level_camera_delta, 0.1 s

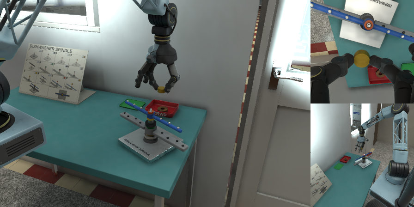R 29 420 990, 0 100 0, -85 0 53, 27, tips 0 -27 175, 30 95 176, 0 23 177, -30 96 176. Camera 669, 0 45 89, 100 -1 0

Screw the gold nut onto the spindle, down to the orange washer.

R482497481500481501485t500511497i500500500m500483494r500500500
